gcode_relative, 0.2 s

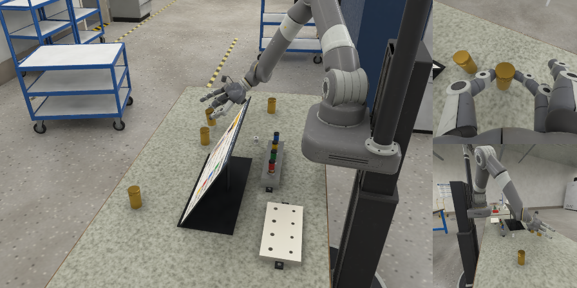R 585 -230 86, 69 40 -61, 50 -87 0, 33, tips 0 -30 175, 30 95 176, 0 27 178, -30 95 176. Base. Camera 113 1167 854, 26 -80 -54, -95 -30 -2

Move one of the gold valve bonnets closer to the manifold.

G91 G1 X-5.3 Y-6.8 Z-1.8 A1.9 B-3.4 C-0.1 S18.1
